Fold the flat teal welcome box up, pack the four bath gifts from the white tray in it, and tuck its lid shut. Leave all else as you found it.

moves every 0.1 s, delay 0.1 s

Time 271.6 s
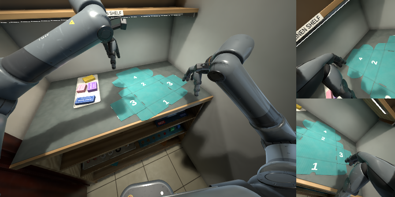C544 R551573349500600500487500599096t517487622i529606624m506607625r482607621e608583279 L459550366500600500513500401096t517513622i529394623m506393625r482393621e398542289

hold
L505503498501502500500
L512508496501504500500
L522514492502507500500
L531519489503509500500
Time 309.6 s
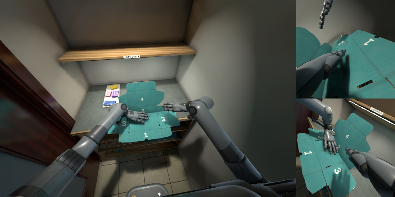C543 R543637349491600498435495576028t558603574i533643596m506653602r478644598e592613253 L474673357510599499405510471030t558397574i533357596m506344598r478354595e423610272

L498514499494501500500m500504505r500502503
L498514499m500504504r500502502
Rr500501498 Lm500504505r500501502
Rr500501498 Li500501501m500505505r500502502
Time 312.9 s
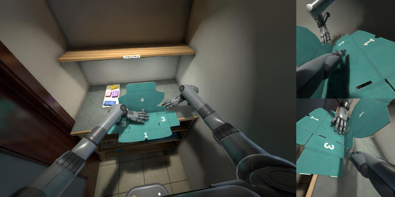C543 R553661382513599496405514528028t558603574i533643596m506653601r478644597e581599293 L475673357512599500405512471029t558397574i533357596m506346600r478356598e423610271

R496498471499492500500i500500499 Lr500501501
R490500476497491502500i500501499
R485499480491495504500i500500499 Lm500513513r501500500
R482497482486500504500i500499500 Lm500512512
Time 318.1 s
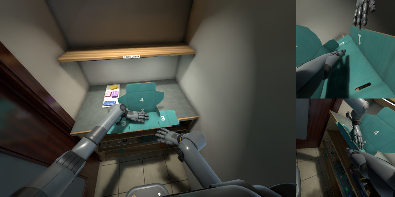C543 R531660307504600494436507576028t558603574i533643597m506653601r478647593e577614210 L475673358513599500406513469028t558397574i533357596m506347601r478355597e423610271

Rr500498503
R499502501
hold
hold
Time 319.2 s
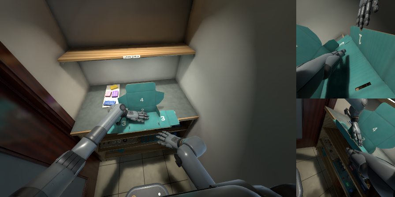C543 R531661305505600494440508579028t558603574i533643597m506653601r478644597e576613208 L475673358514599500406513470028t558397574i533357596m506347602r478355597e423610271

R508501505500499500500 Lm500518516
R517502507499497500500
R529503511498495499500
R538504515498494498500
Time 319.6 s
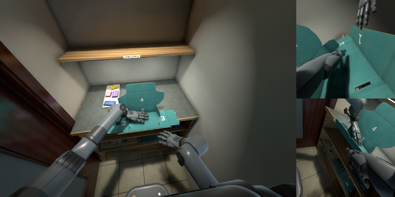C543 R537661306505600493437509577028t558603574i533643597m506653601r478644597e582612210 L475673358514599500406513470028t558397574i533357596m506347602r478355597e423610271

R537505518498496498500e520498516 Lm500516515
R529505521497497499500e513502519
R514498528497498500500 Lm500516514
R500490536497498501500 Lm500517515
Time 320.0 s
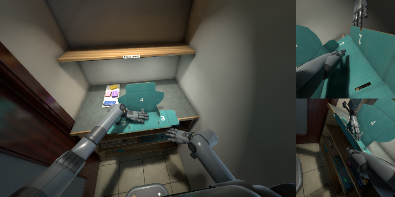C543 R551662314508599490433512573028t558603574i533643597m506653601r478644597e588613220 L474673358514599500406513469028t558397574i533357596m506347602r478355597e423610271

R492485538496497502500
R488482536495496502500 Lm500517515
R482478529494495501500
R475477518492494501500
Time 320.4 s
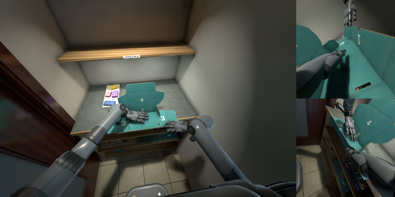C543 R547655328506599484429515569027t558603574i533642598m506652603r478644597e589616240 L474673358514599500406513469028t558397574i533357596m506347602r478355597e423610271

R469482502492493501500i500502498
R466490489494492500500i501504495 Lm500516514
R472504481495493499500i500502497
R481515480495495500500i500502497
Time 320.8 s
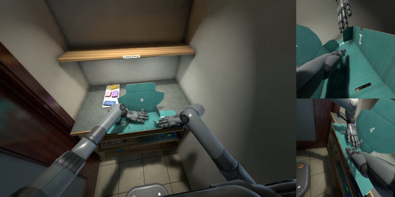C543 R535649326508597475422522559028t558603574i533642597m506653601r478644597e587617248 L475673357514599500406513470028t558397574i533357596m506347601r478355597e423610271

R486517482496496500500
R489513487497497500500
R494500501500498499500
R498487515502498499500i500499501e496501513
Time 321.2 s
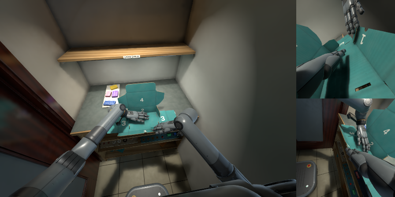C543 R529654319510595471420525554029t558603574i533644595m506653601r478644597e586617246 L474673358514599500406513470028t558397574i533357596m506347601r478355597e423610271

R501477523503499499500
R506475523504500499500
R520479514506501502500 Lm500516515
R534485502507503505500
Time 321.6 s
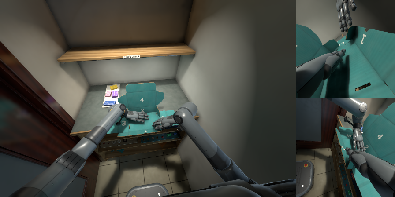C543 R531644327511597478419522555028t558603574i533643596m506653601r478644597e587617251 L475673357514599500406513470028t558397574i533357596m506347601r478355597e423610271

R540496494507504506500
R541506491508504505500 Lr500499499
R539519491508505504500e502495452
R536530491508506504500e495496453 Lr500501501
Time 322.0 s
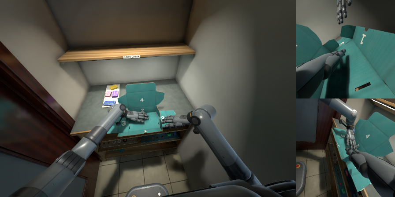C543 R548643324502599489421508561028t558603574i533643596m506653601r478644597e591614232 L474673358514599500406513470028t558397574i533357596m506347601r478355596e423610271

R535535491508505503500e493494457
R534534492508505503500
R527528494506504502500 Lm500517516r500499499
R520521496504503501500
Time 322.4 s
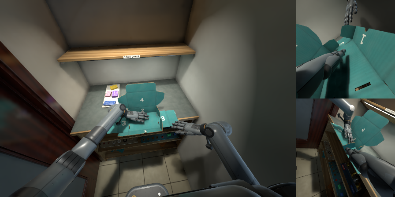C543 R563657320496600501426496568028t558603574i533643596m506653601r478644597e588611217 L474673358514599500406513470028t558397574i533357596m506347601r478355597e423610271

R510511499502502501500 Lr500501500
R503504501 Lr500500499
Lr500501500
Lr500500501
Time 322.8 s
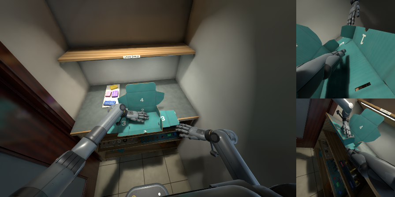C543 R566661319495600505428493569028t558603574i533643596m506653601r478644597e588611214 L474673357514599500406513470028t558397574i533357596m506347601r478355596e423610271

Ri500500501 Lr500501501
Rt510493504i499495506m500497503
Rt522470519i498485515m500487512r501494506
Rt516439537i497476520m500476518r502485513
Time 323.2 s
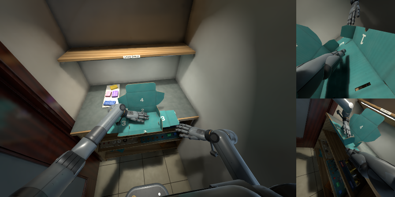C543 R566661319495600504428494569029t562600576i533640599m506652603r478644597e588611214 L475673358514599500406513470028t558397574i533357596m506347602r478356598e423610271

Rt484415546i497470521m500464519r503470521 Lr500499498
Rt446411533m500467512r503476516
Rt443438515i498485508m500477506r502484509 Lr500499497
Rt464466501r501488505 Lr500499497
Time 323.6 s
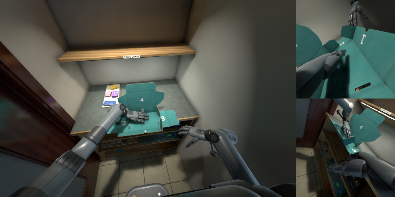C543 R566661319495600504428494569085t545510625i530610622m506613623r481617618e588611214 L475673358514599500406513470028t558397574i533357596m506347602r478357598e423610271

Rt487485497 Lm500516514r500499497
Rt493494498 Lr500499496
R498504503501503504500
R496508504502507509500
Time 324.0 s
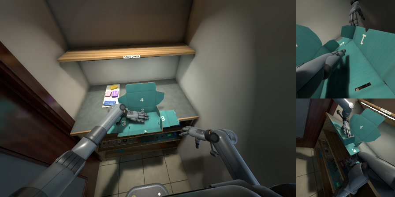C543 R566661319495600505428493569096t520488622i529606623m506607625r482608621e587611214 L475673358514599500406513470028t558397574i533357596m506347602r478356597e423610271

R494512505503512515500 Lr500499500
R492514506505515518500
R491516506506516521500 Lr500501502
R490517507506516524500
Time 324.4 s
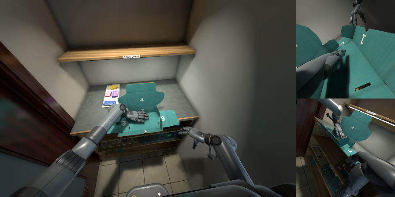C543 R563665320474595514446474580096t517487622i529606623m506607625r482607621e578614210 L474673357514599500406513470028t558397574i533357596m506347601r478355596e423610271

R488518510506514528500e482507502
R487520513506512531500e492508510
R490521513505510528500e496509516
R493522512503507523500e497509520
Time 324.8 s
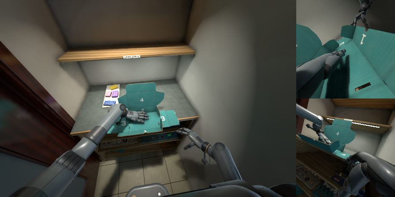C543 R557673324441575530479450584096t517487622i529606623m506607625r482607621e572617213 L475673358514599500406513470028t558397574i533357596m506347601r478356597e423610271

R494525511502504514500e499508522
R495527512501503507500e498509523
R496523519
R496517528
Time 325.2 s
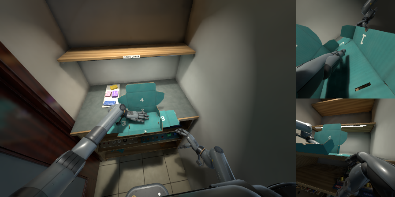C543 R554683329430562536494445583096t517487622i529606623m506607625r482607621e571621223 L475673358514599500406513470028t558397574i533357596m506347601r478356597e423610271

R496509533
R497501532
R498488521
R499477509 Lm499516515
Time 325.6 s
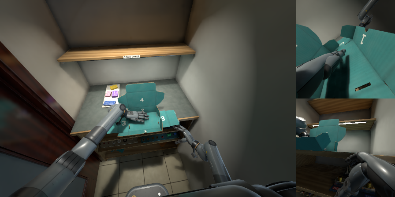C543 R552685341430562536494445583096t517487622i529606623m506607625r482607621e572623233 L475673357514599500406513470028t558397574i533357596m506347601r478356597e423610271

R499472502
R499470502
R499470503
R499471504500500499500i500501500e512493488
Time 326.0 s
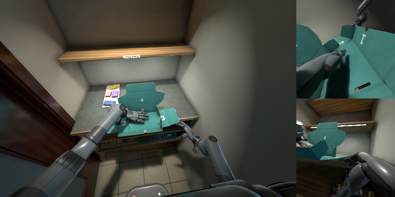C543 R552672342431563536494445584096t517487622i529605624m506607625r482607621e575621226 L474673358514599500406513470028t558397574i533357596m506347601r478356596e423610271

R500470504501500498500e514492490
R498469504502499498500
R489473502502497500500i500502499
R479477500501495502500
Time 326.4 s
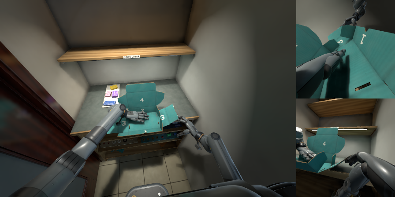C543 R551659343432564537492444582096t517487622i529604624m506607625r482607621e580618223 L474673357514599500406513470028t558397574i533357596m506347601r478356596e423610271

R473480498500495503500i500504499
R471481498501496503500
R470485497501498501500i500504498
R468489497500500499500i500503499
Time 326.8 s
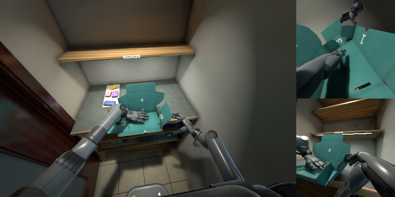C543 R540649341428561533489442581096t517487622i529606623m506607625r482607621e580617220 L474673357514599500406513470028t558397574i533357596m506347601r478356597e423610271

R466494496499501497500
R466497497499501496500
R466501501499502495500
R467503507498502494500i500499501e471511501
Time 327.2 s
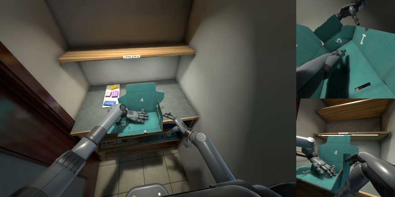C543 R526647339431564534488444582096t517487622i529609622m506607625r482607621e577617218 L474673358514599500406513470028t558397574i533357596m506347601r478356596e423610271

R476499520498500495500
R484496532497498496500i500498501
R491497538496496497500
R491499537495495497500 Lm499517515
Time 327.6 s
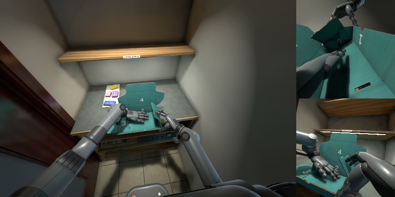C543 R517645347435569531484447583096t517486622i529608623m506607625r482607621e569623229 L474673358514599499406513470028t558397574i533357596m506347601r478356597e423610271

R485504525491495491500e497506536 Lm499517515
R479508512486496484500i500499500e491504530 Lm499517515
R480509505484497479500t499504501i500499500e494502530 Lm499516515
R484510503484497476500t500505502e499500534 Lm499516515
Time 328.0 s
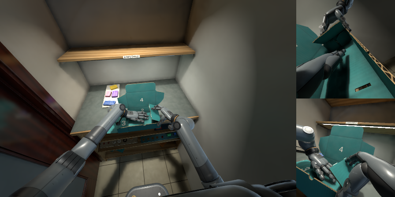C543 R510646354445582516471464589096t517484621i529606624m506608624r482607621e567624243 L474673358514599499406513470028t558397574i533357596m506348602r478356597e423610271

R490513503484498473500t500505502e497499536 Lm499516515
R495516503485500471500i500501500r500497501 Lm499516515
R500517502489500471500t501505502r500496501
R504519502491499472500r501494501 Lm499517515
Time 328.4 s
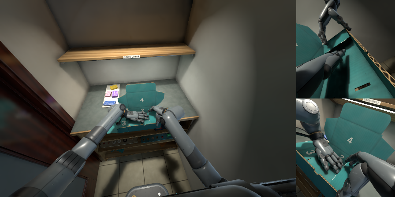C543 R508650354481598498462495592096t516486621i529607623m506607625r482611620e565623257 L474673358514599499406513470028t558397574i533357596m506347601r478356596e423610271

R507518502493499477500 Lr500499500
R508514502495498483500r501492502 Lm499517516
R508512502497499491500 Lm499517516r500500501
Rr501493502 Lm499517516r500501501
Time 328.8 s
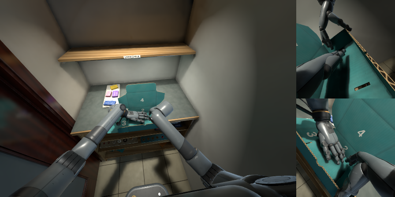C543 R510653354510599492461512591096t519486622i529606623m506607625r482609620e564622265 L475673358514599499406513470029t558397574i533357596m506346601r478355596e424610271

R506508502498500499500t497505501r501493502 Lm499518516
Lm499518517
Rt496505501r501492503 Lm499518517
Lm499518516
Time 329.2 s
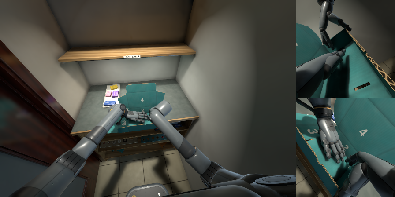C543 R511654354512599492460512591096t519488622i529606623m506607625r482608620e564622265 L475673358514599499406513470029t558397574i533357596m506346601r478355596e424610271

Rt496503501 Lm499518516r500501501
Lm499518516
R506508502t496503501r501492502 Lm499518516
Lm499518516
R506506502494501498500 Lm499518516
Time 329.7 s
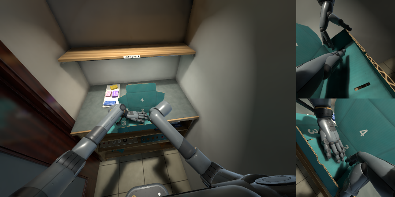C543 R511654354512599492460512591096t517486621i529606623m506607625r482608621e564622265 L475673358514599499406513470028t558397574i533357596m506347601r478356597e424610271

R506504502489500496500i500499500m500499500 Lm499518516
R506501503484497493500t499503501r501494502 Lm499518516r500501501
R507499503480494491500r501495501 Lm499518516
R509499504482489491500t502503501i500495502r501492501 Lm499518516
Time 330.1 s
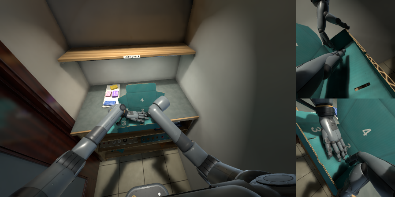C543 R511651354522595476456532584096t515489622i529605623m506606625r482609620e561619275 L475673358514599500406513470028t558397574i533357596m506347601r478356597e423610271

R511501504486485494500t502514503i499489503m500495500r501492501 Lm499518516
R513503504492483497500t502527504i499481504m500490501 Lm499518516
R513505505496482500500t501529503i499481502m500489501r501491501 Lm499518516
R513507506500480503500t501525501i499485500m500491500 Lm499518516
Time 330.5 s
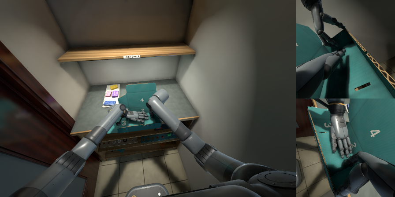C543 R514650355533590473439542567072t520504626i527588627m506598625r482605620e562615282 L475673358514599500406513470028t558397574i533357596m506347601r478356597e423610271

R514511508502479505500t498523500i499490499m500494500r501491501 Lm499518516
R513513508504479506500t499519500r501491501 Lm499518516
R512512509504481506500t501516496i500492497m500490499r501490501 Lm499518516
R510511509503484506500t501507496i500495498m500492499r500495501 L497515497m499518516
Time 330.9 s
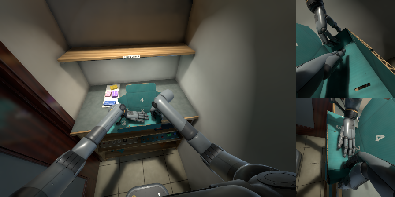C543 R518652357532594490417533546042t517525626i526577626m506591625r483596621e569614280 L475673358514599499406513470028t558397574i533357596m506347601r478356597e423610271

R509510509503485505500t500495498i501504499m500497499 Lm499518516
R509509509503485505500t499489500i501509501r500498500 Lm499518516
R509509509502485504500i500504500m500496500r501491500 Lm499518516
R507508509502486504500t499489500i500503500m500496501 Lm499518516
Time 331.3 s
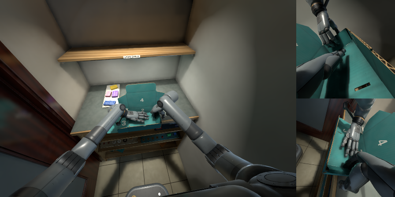C543 R520655360525597501407524527048t517520624i527581625m506587624r483593621e573613280 L475673358514599500406513470028t558397574i533357596m506347601r478356597e423610271

R506508510502487503500t500493500i500500499m500493501r501490500 Lm499518516
R506508511502487503500t500491500i500505500m500498501 Lm499518516
R506508511502487503500t500497500i500501500m500496500r501491500 Lm499518516
R506508510502488503500m500496499r501492500 Lm499518516
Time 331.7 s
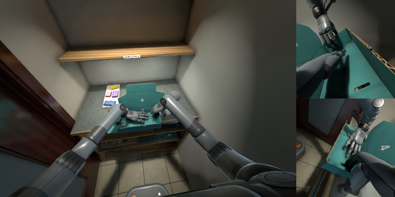C543 R520656363519598510402518507056t517511624i527583625m506585625r484585621e574611282 L475673358514599500406513470028t558397574i533357596m506347601r478356597e423610271

R505508510502489502500m500498500r500496500 Lm499518516
R504508511502491502500m500499500r500499500 Lm499518516
R503508510502492501500t500506500i500496500m500498500r500499500 Lm499518516
R502508508503494501500 Lm499518516r500500501
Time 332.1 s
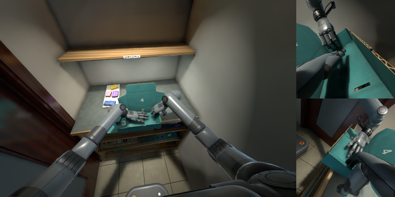C543 R520658366513598516401515492056t517512624i527584625m506584625r484583621e575610284 L475673358514599500406513470028t558397574i533357596m506347601r478356597e423610271

R501508507503496500500 Lm499518516
R500508506503497500500t500502499 Lm499518516
R499508506504498500500r500499500 Lm499518516r501500500
R498507505504499500500 Lm499518516
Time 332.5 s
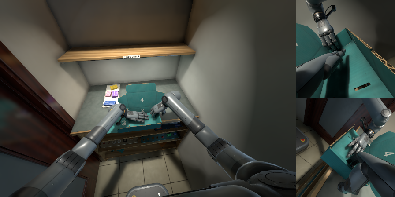C543 R519659368511597522402514488049t517517623i527583625m506583624r484582621e574610284 L475673358514599500406513470028t558397574i533357596m506347601r478356597e423610271

R498506505503499500500 Lm499518516
R498506504503499500500t500503500i499494500m500497500r500499500 Lm499518516
R498506504503499500500m500497500 Lm499518516r500499499
R498505503502499500500t500504500i500494500m500497500 Lm499518516r500500499
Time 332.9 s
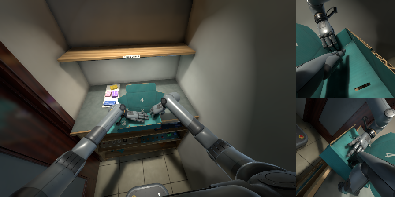C543 R518660369511596528402515488045t517519623i527580625m506580625r484581621e574611283 L475673358514599500406513470028t558397574i533357596m506347601r478356598e423610271

R499505503502499500500t500503500i500494500m500497500 Lm499518516r500499498
Rt500503500m500497500r500499500 Lm499518516r500499498
R500504504501499500500t500503500i500495500m500497500 Lm499518516r500500499
R500504504501500501500t500503500i500494500m500497500 Lm499518516r500501501
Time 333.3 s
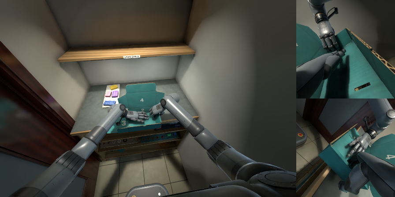C543 R517661369510595530402514487038t517522623i526577625m506577624r484580621e574611283 L475673358514599500406513470028t558397574i533357596m506347601r478355596e423610271

R501504503501500501500t500503500m500497500 Lm499518516r500501501
R502503503501500502500t500503499i500494499r500499500 Lm499518516
R503503503501500502500m500498500 Lm499518516
R503503503501500503500 Lm499518516
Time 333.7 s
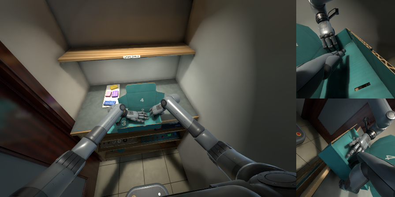C543 R517661369507595532402512487033t517526622i526575625m506574625r484579621e575612281 L475673358514599500406513470028t558397574i533357596m506347601r478356597e423610271

R503502503502500504500 Lm499518516
R503502503502500505500r500499500 Lm499518516
R502502503502500505500 Lm499518516
R502501503502500506500t500501500i500494499m500498499 Lm499518516
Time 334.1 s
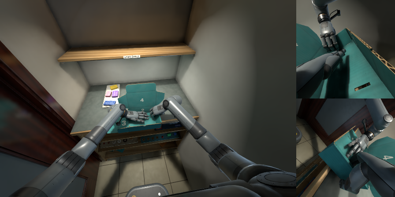C543 R517661369501594535401506487032t517526622i526575625m506574625r485579621e576613279 L475673358514599500406513470028t558397574i533357596m506347601r478356597e423610271

R502501503501500508500t500503500i499494499r500499500 Lm499518516
R502501503502500509500t500504500i499493499m500498499 Lm499518516
R502502502502500509500t500505500i499493499m500498500r500499500 Lm499518516
R503502502502500508500t500505499i499493499m500497500r500499500 Lm499518516
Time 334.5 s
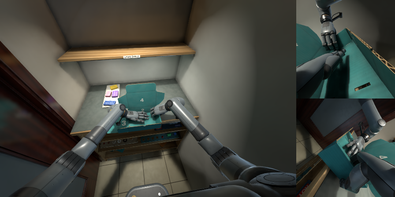C543 R517661369489592537401494487026t517530622i526572624m506572624r485578621e577614276 L475673357514599500406513470028t558397574i533357596m506347601r478356597e423610271

R502501503502500507500t501505499i499492499m500497500r500498500 Lm499518516
R502501503t501506499i499491499m500496500 Lm499518516
Rt501507498i499491498m500496499r500498500 Lm499518516
Rt501508498i499490498m500496499r500498500 Lm499518516
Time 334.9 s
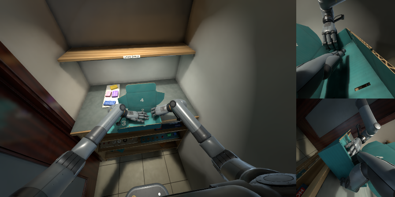C543 R517661369484591539402488487022t517532622i526570625m506570624r485576621e577615274 L475673357514599500406513470028t558397574i533357596m506347601r478356597e423610271

Rt501510498i499489498m500495499r500498500 Lm499518516
Rt501510497r500498500 Lm499518516
Rt501512497i499488498m500495499r500498500 Lm499518516
Rt501513496i499486497m500494499r500497500 Lm499518516
R502502503500500501500t501514495m500493498 Lm499518516
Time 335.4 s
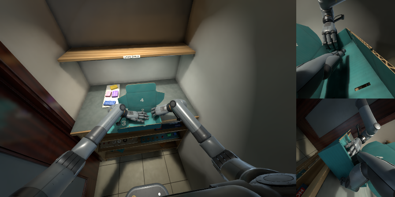C543 R517661369484591539402488487020t517533622i526570625m506569625r485573621e577615274 L475673358514599500406513470028t558397574i533357596m506347601r478356597e423610271

R502502503500500502500t502516495i499485496m500492498r500497500 Lm499518516
R502501503500500503500t502517494i499484495r500497500 Lm499518516
R502501503500500504500 Lm499518516
R502501503501500504500t502518493i499484495m500492497r500497499 Lm499518516
